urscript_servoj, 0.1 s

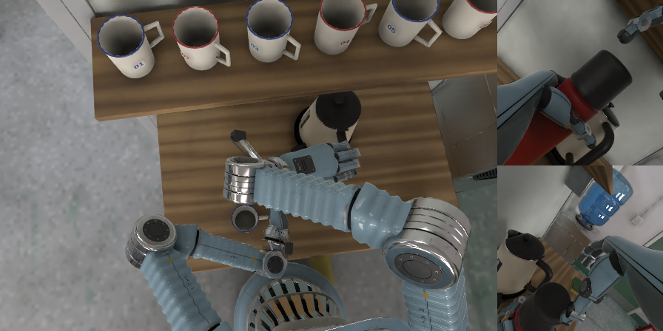R joints 149 22 -119 88 -58 104 -34, 466 -40 340, 1 -4 -100, 17 -98 5, 108, tips 17 26 127, 25 153 127, 6 152 127, -12 153 122, -27 151 107. L joints 75 47 -105 135 -37 -90 -163, 483 -33 202, 35 -94 -5, -94 -35 -1, 56, tips 16 -43 130, 24 -115 127, 6 -116 127, -11 -121 123, -27 -149 108. Torso joints 326. Camera 302 127 1153, 22 -2 -98, -13 -99 0
servoj([2.6034, 0.3907, -2.0797, 1.5416, -1.0068, 1.8138, -0.5876]) # right
rq_move(0) # right
set_thumb([0.017, 0.026, 0.127]) # right
set_index([0.025, 0.153, 0.127]) # right
set_middle([0.006, 0.152, 0.127]) # right
set_ring([-0.012, 0.153, 0.122]) # right
set_little([-0.027, 0.151, 0.107]) # right
servoj([1.3169, 0.8238, -1.8377, 2.3559, -0.6518, -1.5788, -2.8378]) # left
rq_move(123) # left
set_thumb([0.016, -0.043, 0.130]) # left
set_index([0.024, -0.115, 0.127]) # left
set_middle([0.006, -0.116, 0.127]) # left
set_ring([-0.011, -0.121, 0.123]) # left
set_little([-0.027, -0.149, 0.108]) # left
set_torso([0.326])

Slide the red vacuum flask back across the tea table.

servoj([2.6481, 0.4902, -2.0934, 1.7355, -1.1198, 1.7342, -0.6218]) # right
set_little([-0.027, 0.154, 0.105]) # right
servoj([1.3709, 0.9633, -1.8640, 2.3134, -0.6483, -1.4164, -2.7293]) # left
rq_move(157) # left
set_thumb([0.015, -0.053, 0.130]) # left
set_index([0.024, -0.103, 0.125]) # left
set_middle([0.006, -0.109, 0.126]) # left
set_ring([-0.011, -0.117, 0.122]) # left
set_little([-0.027, -0.147, 0.109]) # left
